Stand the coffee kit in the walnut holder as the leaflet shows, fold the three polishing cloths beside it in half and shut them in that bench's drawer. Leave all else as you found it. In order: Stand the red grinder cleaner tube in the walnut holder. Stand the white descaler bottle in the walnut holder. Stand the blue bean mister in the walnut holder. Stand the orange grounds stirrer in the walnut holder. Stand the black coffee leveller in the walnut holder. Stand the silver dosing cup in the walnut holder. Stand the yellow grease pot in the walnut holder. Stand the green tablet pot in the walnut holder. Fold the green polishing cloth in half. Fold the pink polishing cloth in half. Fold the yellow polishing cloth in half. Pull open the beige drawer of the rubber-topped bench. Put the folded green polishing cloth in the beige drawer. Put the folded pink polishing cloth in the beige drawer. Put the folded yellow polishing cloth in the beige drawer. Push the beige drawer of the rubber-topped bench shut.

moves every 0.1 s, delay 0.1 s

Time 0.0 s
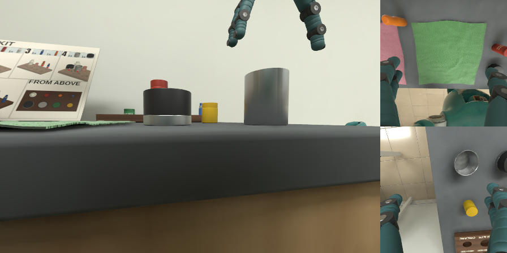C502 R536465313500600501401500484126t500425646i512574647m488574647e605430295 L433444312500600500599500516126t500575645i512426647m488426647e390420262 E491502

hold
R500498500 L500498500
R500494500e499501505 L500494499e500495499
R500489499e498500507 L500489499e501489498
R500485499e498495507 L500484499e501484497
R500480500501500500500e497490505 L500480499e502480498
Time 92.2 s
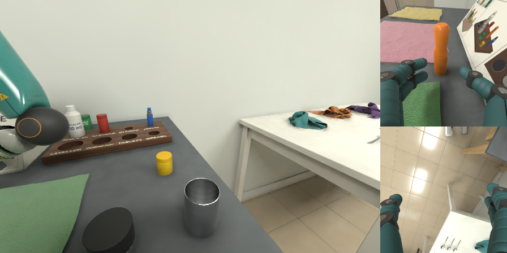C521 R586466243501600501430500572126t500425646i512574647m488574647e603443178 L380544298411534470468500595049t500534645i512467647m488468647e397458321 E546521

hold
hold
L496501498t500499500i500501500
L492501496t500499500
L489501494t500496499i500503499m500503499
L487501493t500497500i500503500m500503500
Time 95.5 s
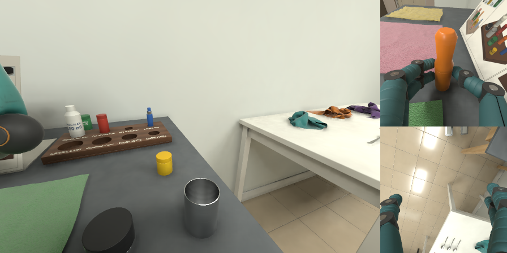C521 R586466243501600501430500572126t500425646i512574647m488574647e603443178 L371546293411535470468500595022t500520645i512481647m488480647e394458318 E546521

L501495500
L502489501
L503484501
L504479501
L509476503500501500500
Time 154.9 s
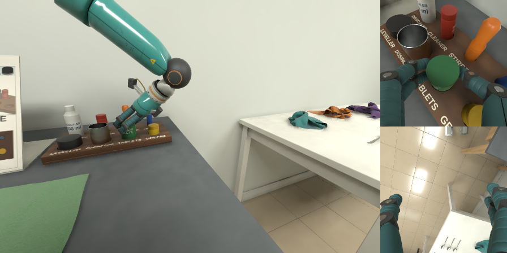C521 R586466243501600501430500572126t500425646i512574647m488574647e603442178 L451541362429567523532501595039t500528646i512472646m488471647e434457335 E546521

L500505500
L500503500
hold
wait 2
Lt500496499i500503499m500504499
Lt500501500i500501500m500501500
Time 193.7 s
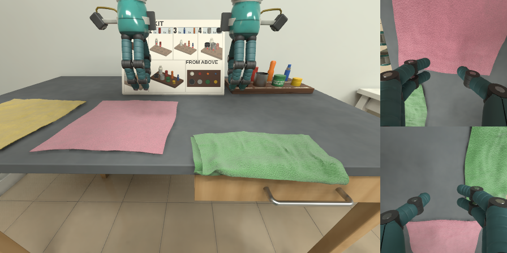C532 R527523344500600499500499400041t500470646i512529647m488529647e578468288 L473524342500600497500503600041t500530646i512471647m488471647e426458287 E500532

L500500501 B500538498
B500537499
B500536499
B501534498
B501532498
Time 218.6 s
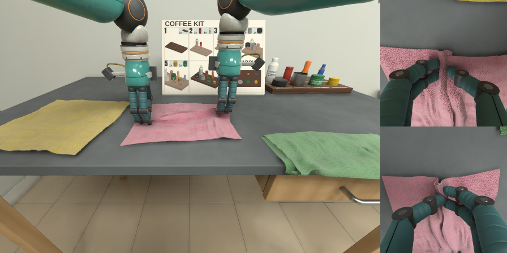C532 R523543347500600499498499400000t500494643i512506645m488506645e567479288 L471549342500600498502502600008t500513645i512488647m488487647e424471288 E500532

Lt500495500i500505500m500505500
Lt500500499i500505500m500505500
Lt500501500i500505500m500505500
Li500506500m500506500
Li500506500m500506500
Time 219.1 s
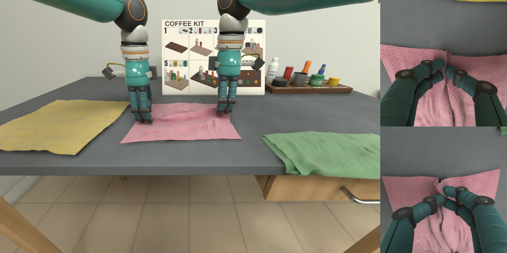C532 R523543347500600499498499400000t500494643i512506645m488506645e567479288 L471549342500600498502502600001t500512646i512494647m488494647e424471288 E500532

Lt500490496i500508496m500507496
Lt500480490i500515492m500514492
Lt500473486i500520489m500519489
hold
hold
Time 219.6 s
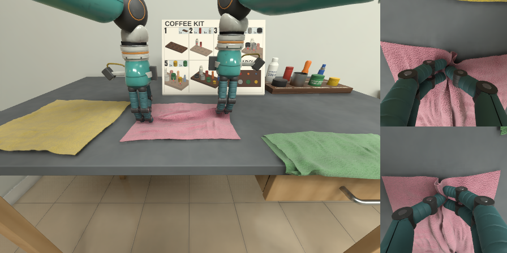C532 R523543347500600499498499400000t500494643i512506645m488506645e567479288 L471549342500600498502502600000t500511645i512497647m488497647e424471288 E500532

L499500498
L499497497
L499494497i500518490
L500493497
L499493496
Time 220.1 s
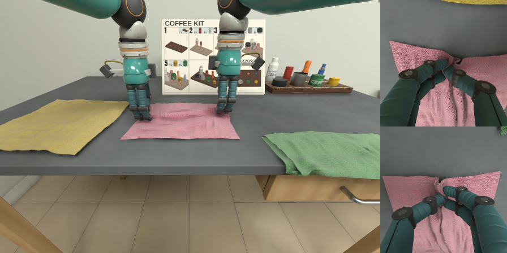C532 R523543347500600499498499400000t500494643i512506645m488506645e568479288 L470547341500600498502502600000t500509645i512498646m488497646e423470287 E500532

L499493496
L498493496
L499495496
L499497498
hold
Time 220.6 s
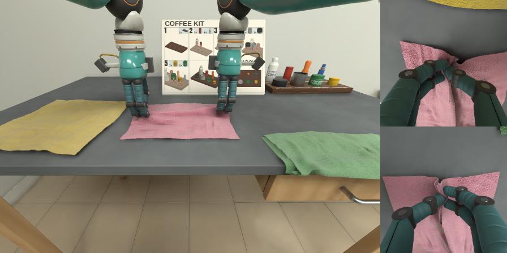C532 R523543347500600499498499400000t500494643i512506645m488506645e568479288 L470544339500600498502502600000t500509645i512498646m488497646e420468287 E500532

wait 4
L500501500
hold
hold
L499501500
hold
Lt500477487m500518490
L500500500t500486492i500508494m500509494
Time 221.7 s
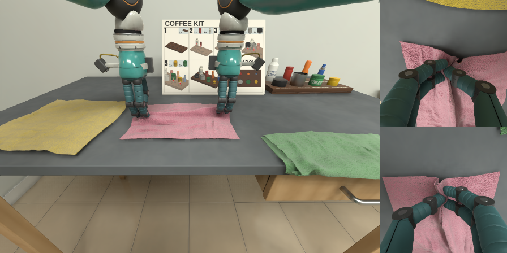C532 R523543347500600499498499400000t500494643i512506645m488506645e568479288 L470544339500600498502502600000t500509645i512498646m488497646e420468287 E500532

Lt500504498i500490499m500491499
Lt500517501i500479500m500482500
Lt500520502i500478501m500478501
Lt500514502i500483501m500483501
Li500492500
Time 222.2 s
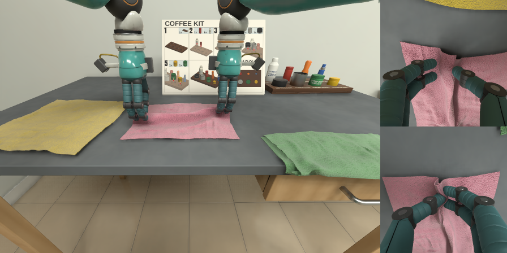C532 R523543347500600499498499400000t500494643i512506645m488506645e568479288 L469544339500600498502502600028t500525645i512479646m488479646e420468287 E500532

Lt500501500i500497500m500497500
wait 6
L500501501
L500502503
L500503504
L500503505
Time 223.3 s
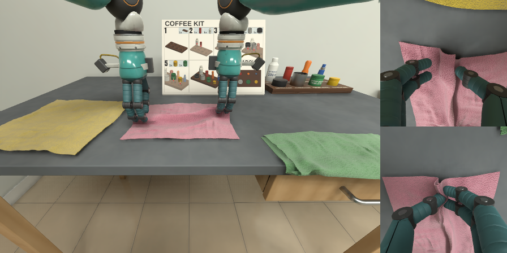C532 R523543347500600499498499400000t500494643i512506645m488506645e568479288 L470544339500600498502502600036t500527646i512474646m488474646e421468287 E500532

L500503506
L501504506
L501504507
L500504507
L500503505
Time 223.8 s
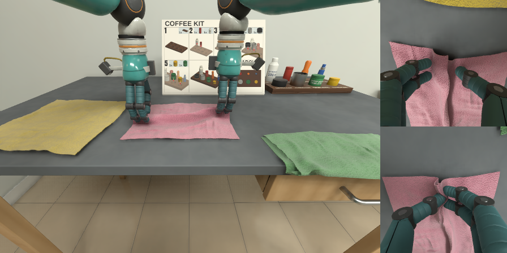C532 R523543347500600499498499400000t500494643i512506645m488506645e568479288 L470546343500600498502502600036t500527646i512474646m488474646e424470287 E500532

hold
hold
hold
L500499500
L500498500t500497500i500503500m500503500
L500497500t500495499
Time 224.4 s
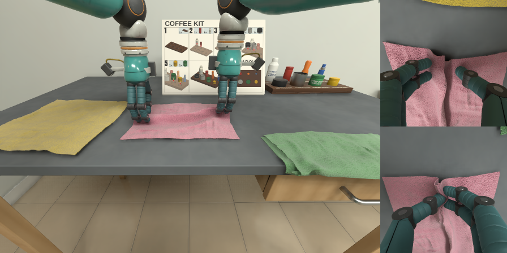C532 R523543347500600499498499400000t500494643i512506645m488506645e568479288 L470547344500600498502502600036t500527646i512474646m488474646e425471288 E500532

Lt500498500
Lt500494498i500504499m500504499
Lt500501500i500501500m500501500
hold
Li500499501m500499501
Lt500497501i500503501m500503501
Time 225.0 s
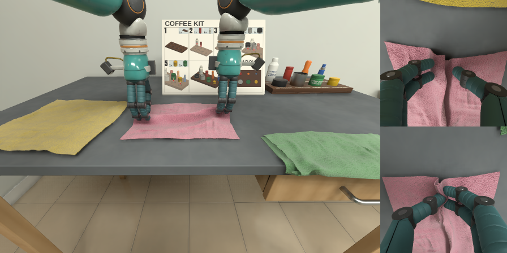C532 R523543347500600499498499400000t500494643i512506645m488506645e568479288 L470546344500600498502502600028t500523645i512478646m488478646e425470288 E500532

Li500504500m500505500
Lt500495500i500505500m500506500
Lt500494500i500506500m500506500
Lt500495500i500505500m500505500
Lt500495500i500505500m500506500
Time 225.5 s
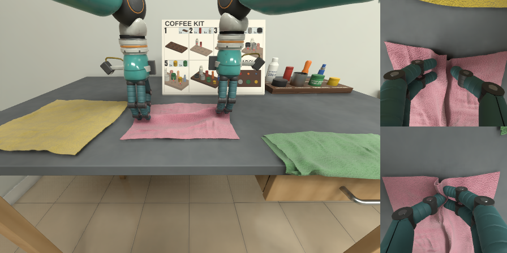C532 R523543347500600499498499400000t500494643i512506645m488506645e568479288 L470546344500600498502502600019t500519646i512482647m488483647e425470288 E500532

Lt500495500i500506500m500506500
Lt500495500i500505500m500506500
Lt500495500i500506500m500506500
Lt500495500i500506500m500506500
Lt500495500i500506500m500506500
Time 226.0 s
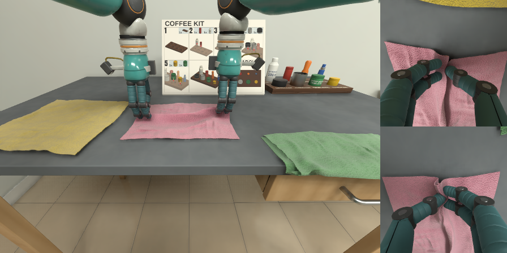C532 R523543347500600499498499400000t500494643i512506645m488506645e568479288 L470546344500600498502502600003t500511646i512490647m488491647e425470288 E500532

Lt500495500i500506500m500506500
Lt500494499i500506499m500505499
Lt500493499i500506499
Lt500489495i500510496m500511495
Lt500480489i500517491m500518491
Lt500473483i500523487m500524487
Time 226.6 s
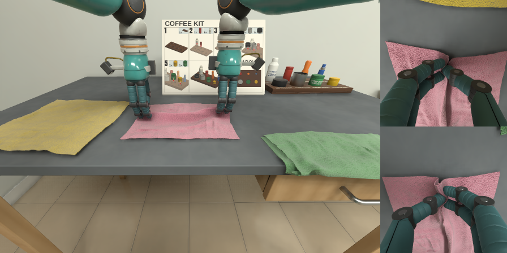C532 R523543347500600499498499400000t500494643i512506645m488506645e568479288 L470546344500600498502502600000t500507647i512494648m488495648e425470288 E500532

Lt500474484i500522488
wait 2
L500500501t500477486i500520490m500520489
Lt500489492i500508494m500508494
L501501501499500500500t500507498i500491498m500491498
Lt500516500i500483499m500483499
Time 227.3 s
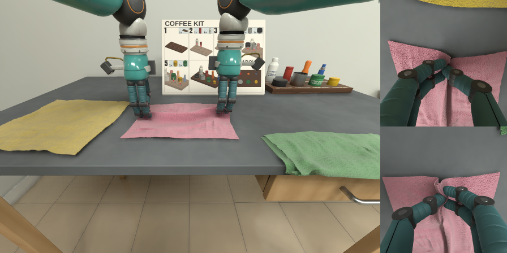C532 R523543347500600499498499400000t500494643i512506645m488506645e568479288 L470546344500600498502502600000t500506646i512496647m488496647e425470288 E500532

L501501500t500518501i500482500m500481500
L501501500499500500500t500512501i500488501m500487501
Lt500504500i500496500m500495500
L500502501m500499500
L500502501
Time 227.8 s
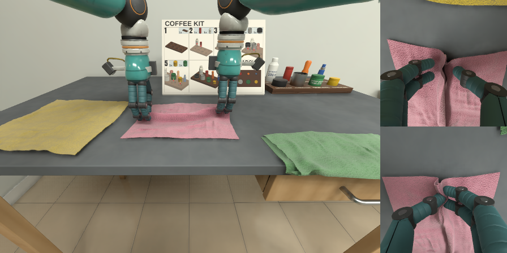C532 R523543347500600499498499400000t500494643i512506645m488506645e568479288 L470547344500600496502504600028t500523645i512478646m488478646e427471288 E500532

L500503501499500501500
L500503500
L500504500
L500504500
L500503500
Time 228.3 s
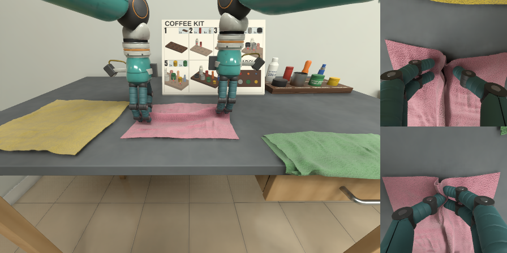C532 R523543347500600499498499400000t500494643i512506645m488506645e568479288 L470548344499600495502505600028t500523645i512478646m488478646e428472288 E500532

L500503500
L500504500
hold
hold
Li500500501
Lt500499501i500501501m500502501
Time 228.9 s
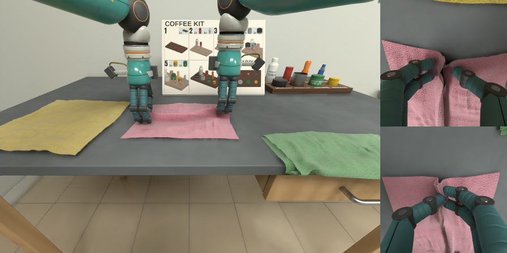C532 R523543347500600499498499400000t500494643i512506645m488506645e567479288 L470549345500600496502504600027t500522645i512478646m488478646e428473288 E500532

Lt500497500i500504500m500504500
Lt500496501i500505500m500505500
Li500506500m500506500
Lt500501500i500505500m500505500
Li500505500m500505500
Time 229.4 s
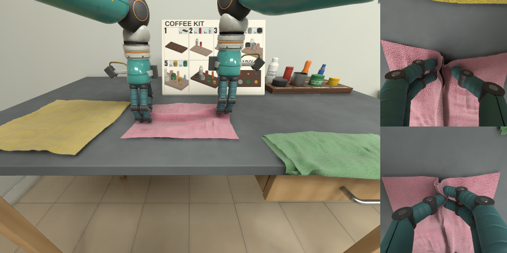C532 R523543347500600499498499400000t500494643i512506645m488506645e567479288 L470549345500600496502504600020t500520646i512484647m488484647e428472288 E500532

Li500505500m500505500
Li500505500m500505500
Li500506500m500505500
Lt500501501i500506500m500506500
Li500507499m500506499
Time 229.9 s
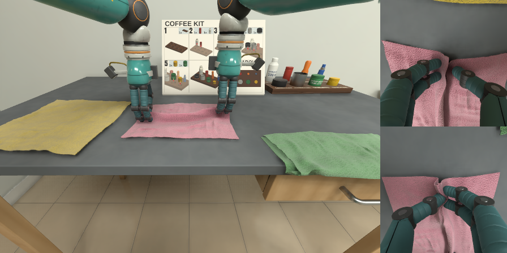C532 R523543347500600499498499400000t500494643i512506645m488506645e568479288 L470549345499600496502504600016t500522645i512489647m488490647e428472288 E500532

Li500505499m500506499
Li500501499m500506500
hold
Lt500497499i500503499m500501499
Lt500487496i500511496m500507495
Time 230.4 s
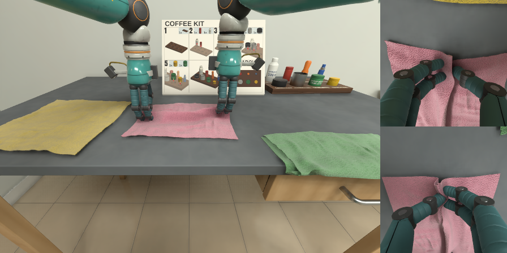C532 R523543347500600499498499400000t500494643i512506645m488506645e568479288 L470549345499600496502504600010t500522645i512492647m488497647e428472288 E500532

Lt500479491i500517492m500514491
Lt500477490i500517492m500515492
Li500515492
hold
Li500515492
hold
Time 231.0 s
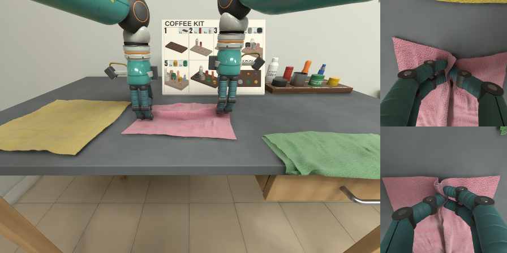C532 R523543347500600499498499400000t500494643i512506645m488506645e568479288 L470549345500600496502504600000t500516644i512499645m488501644e428473288 E500532

hold
R500497500 L500497499
R500494500 L500492499
R500490499 L500486500m500514492
R500489498 L500483499
R500486496 L500480497
R500484494 L499478494501500500500
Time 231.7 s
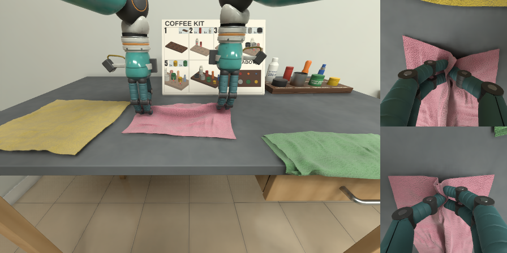C532 R523540347500600499498499400000t500494643i512506645m488506645e569477288 L470545344500600495502505600000t500516644i512499645m488501645e427470288 E500532

R500480492500499500500 L499474490
R500478490 L498472488501499499500
R500476490 L499472488501499499500
R500475490500499500500 L499473488501499500500
R500478490 L499476489501499500500
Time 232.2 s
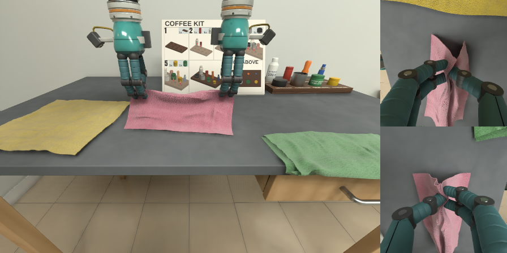C532 R523528343500600499499499400000t500494643i512506645m488506645e574473288 L470530339500600498501502600000t500516644i512499645m488501645e419461286 E500532

R500481491 L499478490
R500483493 L499482491
R500486495e504490499 L499486494500500500500
R500491496500499500500 L500490496501499500500
R500494497 L500493497
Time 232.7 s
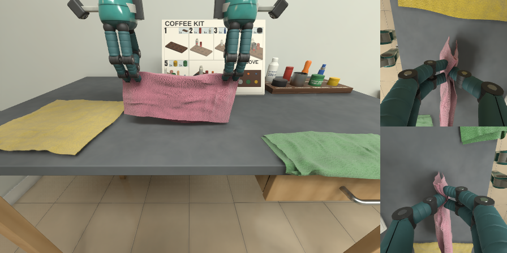C532 R523517338500600500500500400000t500494643i512506645m488506645e577467287 L469519334500600499500501600000t500516644i512499645m488501645e414454284 E500532

R500497499 L499496498
hold
R500500500
hold
hold
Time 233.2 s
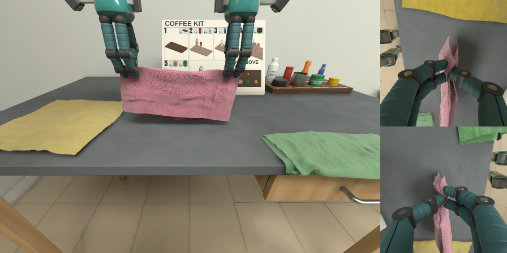C532 R523516337500600500501500400000t500494643i512506645m488506645e578466287 L469517333500600500499500600000t500516644i512499645m488501645e413453283 E500532

hold
hold
hold
hold
hold
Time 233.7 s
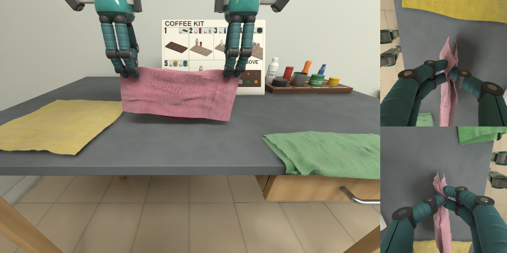C532 R523516337500600500501500400000t500494643i512506645m488506645e578466287 L469517333500600500499500600000t500516644i512499645m488501645e413453283 E500532

R500504499502500500500 L500505499
R500508498503500500500 L500510499501500500500
R500512495504500500500 L500515498503500500500
R500514492506500500500 L500517497504500500500
R500516488507500500500 L500519494504500500500
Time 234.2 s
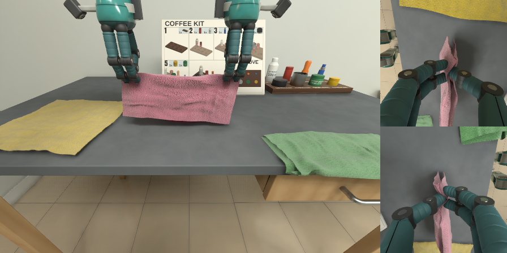C532 R523519337500600504501504400000t500494643i512506645m488506645e580468287 L469521333500600502499498600000t500516644i512499645m488501645e412454283 E500532

R500516485508500500500 L500518491505500500500
R499516483508500500500 L499518487507500500500
R500514483508500500500 L499516484509500500500
R499513483507500500500 L499513483509500500500
R499513484507500500500 L500512483508500500500t500480491e489498494
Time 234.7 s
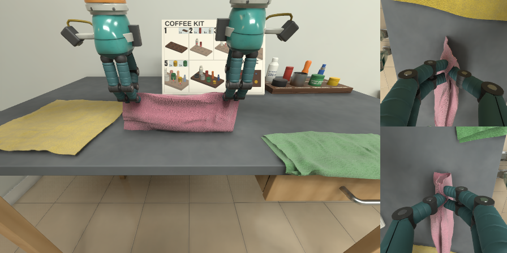C532 R523527329500598519501519402000t500494643i512506645m488506645e589473283 L469530327500599514499486599000t500516644i512500645m488501645e406457281 E500532

R500512485508500500500 L500512484508500500500
R500512484508500500500 L500510485509500500500
R499512484508500500500 L499511484508500500500i500515492
R500512485508500500500 L499511484508500500500m500515492
R500512485507500500500 L499510485509500500500
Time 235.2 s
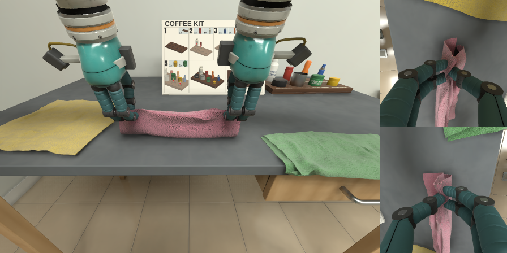C532 R522534321500594533500533406000t500494643i512506645m488506645e594477281 L468536319500596529499471596000t500515644i512500645m488501645e401457278 E500532

R500512485507500500500 L500510485509500500500
R500512484508500500500 L500511484508500500500
R499511484508500500500 L500510484508500501500
R499510485507500500500 L500510485508500501500
R500510486506500500500 L500509485507500500500
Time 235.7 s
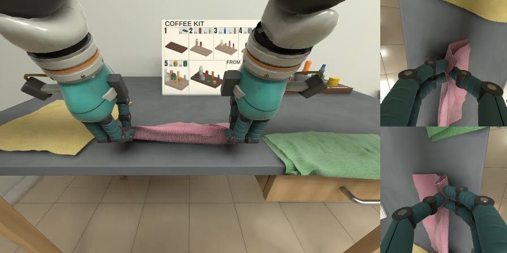C532 R522540313500588547500547412000t500494643i512506645m488506645e597483279 L468542311500590544499456590000t500516644i512500645m488501645e399462277 E500532

R500510485506500500500 L499509485507500500500e500510501
R499509485506500500500 L499508485507500500500e502510501
R500509485506500500500 L500509485506500500500
R500508486506500500500 L500508486506500500500
R500509487505500500500 L500508486506500500500
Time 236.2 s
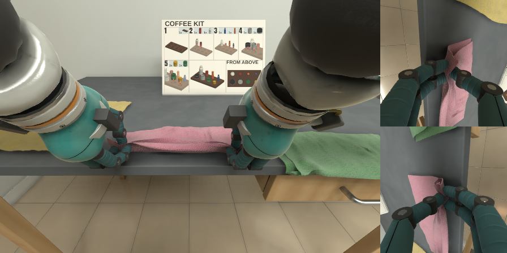C532 R522544305500582557500557418000t500494643i512506645m488506645e597489277 L468546303500583556499444583000t500516644i512500644m488501645e399469278 E500532

R499507488504500500500 L500507487506500500500
R499505489503500500500 L500506488504500500500
R500504491503500500500 L499504490503500500500
R500504492 L499503492502500500500
R500503494501500500500 L500504493502500501500
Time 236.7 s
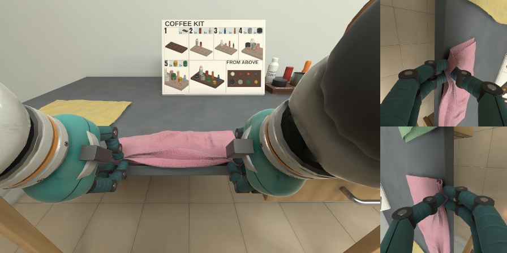C532 R522548299499578563500563422000t500494643i512506645m488506645e595494276 L468549296500578563499437578000t500516644i512500644m488501645e401476278 E500532

R500501497
hold
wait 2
Rt500515491i500488494m500488494 Lt500482492i500512494m500511494
Rt500503497i500498498m500498498 Lt500491497i500499499m500498499
Rt500489502i500510501m500510501 Lt500502501i500484502m500483502
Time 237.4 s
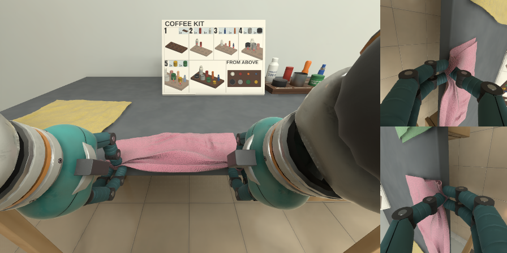C532 R522549298499577564500564423000t500494643i512506645m488506645e595495276 L468550295499577564500436577000t500516644i512500645m488501645e402478278 E500532

Rt500484503i500514502m500515502 Lt500507502i500480502m500481502
Rt500484503i500515502m500515502 Lt500509502i500480502m500480502
Rt500492501i500508501m500508501 Lt500506501i500490501m500489501
Lt500502500m500496500
hold
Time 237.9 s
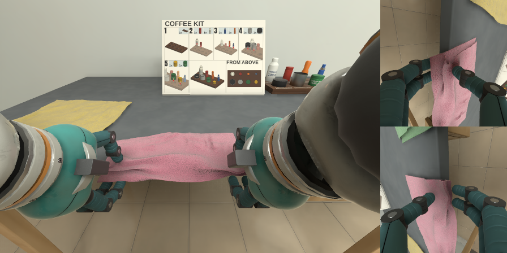C532 R522549298499577564500564423026t500478646i512521647m488521647e595495276 L468550295499577564500436577027t500522646i512478647m488479647e402478278 E500532

Li500501500
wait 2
R500500497499500500500 L500499497498500500500
R500499494497500500500 L500499494496500500500e499494501
R500498492495500500500 L500498492495500499500e498492501
R500497492494500500500 L499498491494500500500
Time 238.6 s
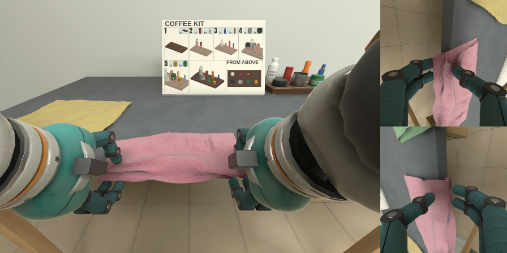C532 R522548296499578562500562422026t500478645i512521647m488521647e595495276 L468550293499578562500438578026t500522646i512479647m488479647e402477278 E500532

R499497492494500500500 L500498491494500500500
R499497492494500500500 L500497491494500500500
R499498492494500500500 L500498491494500500500
R500497492494500499500 L500497491494500500500
R500492494492500500500 L499494493492500500500
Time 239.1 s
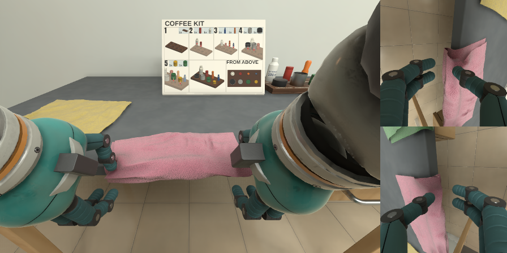C532 R521547292499584554500554416026t500478645i512521647m488521647e595494276 L468549289500584554499446584026t500522646i512479647m488479647e400474278 E500532

R500487496491500500500 L499489495491500500500
R500485498490500500500 L500484497490500500500
R500483499490500500500 L500482498489500500500e495475497
R500482500490500500500 L500481500489500500500e495474496
R500482502489500500500t500498500i500502500m500502500 L500480502489500500500t500502500i500498500m500498500e495476495
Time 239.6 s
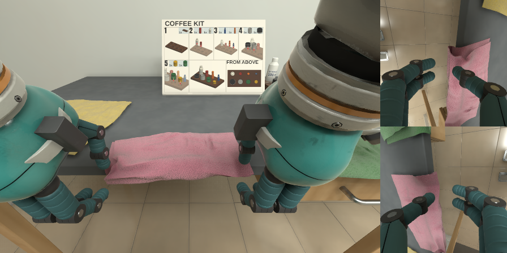C532 R521541289500592538500538408026t500478645i512521647m488521647e596488278 L467542285500592538500462592026t500522646i512479647m488479647e398465277 E500532

R501483511489500500500 L501480511489500500500e496479495
R503484523490500500500t500496500i500504500m500504500 L502482522490500500500t500503500i500496500m500496500e499483497
R504487534492500500500t500496500i500504500m500504500 L504486534491500499500t500504500i500495500m500496500e502488500
R504490541493500500500t500496500m500504500 L504490542492500499500
R504492544494500500500t500495500i500505500m500505500 L504491545494500500500t500505500i500495500m500495500
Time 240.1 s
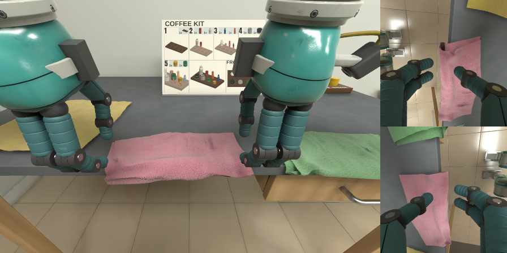C532 R522532298500598520500520402034t500474645i512525647m488525647e597480279 L468533294500598520500480598033t500526646i512476647m488475647e397455275 E500532

R504491545495500500500 L504491545494500500500
R505492543495500500500t500494500i500506500m500506500 L504492544494500500500t500506500i500494500m500494500
R505492543495500500500t500497500i500503500m500504500 L503492544495500500500t500503500i500497500m500497500
R505492543495500500500t500494500i500506500m500507500 L503492544495500500500t500507500i500493500m500493500
R504492542496500500500t500496500i500504500m500504500 L503492543495500500500t500503500i500497500m500496500
